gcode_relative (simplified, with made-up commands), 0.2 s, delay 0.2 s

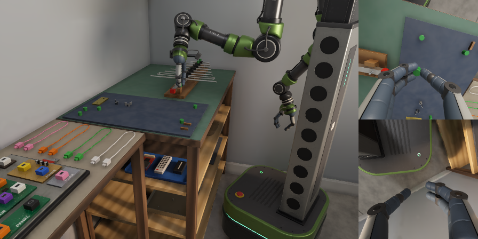R 102 -221 554, 12 0 -99, 99 0 12, 30, tips 0 -24 146, 12 23 147, -12 23 147. L 352 404 915, 0 1 -100, -51 86 1, 5, tips 0 12 145, 12 -10 146, -12 -11 147. Base. Camera -360 1245 1260, 59 -69 -42, -76 -65 0

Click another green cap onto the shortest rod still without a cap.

T1 G91 G1 X0.0 Y0.0 Z0.0 A0.0 B0.0 C0.0 S30.0
T2 G91 G1 X27.7 Y-48.8 Z0.3 A-0.1 B0.0 C-7.4 S0.0
